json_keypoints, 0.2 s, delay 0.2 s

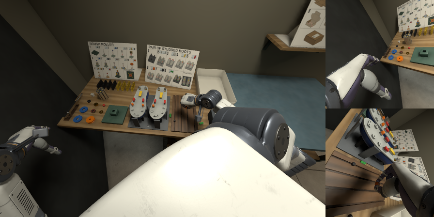R 335 -434 101, 14 -31 -94, 92 39 1, 2, tips 15 33 124, 17 56 126, 6 45 63, -10 42 56, -22 42 51. L 497 197 253, 18 -9 -98, -98 -8 -18, 96, tips 15 12 123, 21 -106 124, 4 -106 125, -13 -107 122, -28 -104 102. Base. Head -40 54. Camera 106 -46 671, 45 -37 -81, -64 -77 0
{"right": {"points": [317.6, -396.0, 213.9, 324.7, -438.2, 101.2, 345.1, -429.4, 101.4], "thumb": [14.9, 33.3, 124.2], "index": [16.8, 56.2, 125.8], "middle": [6.1, 44.9, 63.2], "ring": [-10.4, 42.3, 56.2], "little": [-22.0, 41.9, 51.1]}, "left": {"points": [474.5, 208.4, 370.5, 439.6, 192.5, 242.8, 553.4, 202.3, 263.3], "thumb": [15.1, 12.0, 123.1], "index": [21.1, -105.7, 124.2], "middle": [4.0, -106.2, 125.3], "ring": [-12.5, -106.9, 121.5], "little": [-28.1, -104.4, 102.2]}, "base": [0.0, 0.0, 0.000], "head": [-0.689, 0.948]}

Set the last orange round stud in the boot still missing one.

{"right": {"points": [356.6, -326.9, 248.3, 375.4, -364.4, 135.4, 391.3, -352.3, 135.8], "thumb": [17.2, 43.2, 121.3], "index": [17.5, 47.2, 122.2], "middle": [6.1, 44.9, 63.0], "ring": [-10.4, 43.3, 55.2], "little": [-21.4, 41.5, 51.1]}, "left": {"points": [474.6, 208.7, 370.4, 439.8, 192.6, 242.7, 553.6, 202.4, 263.2]}}
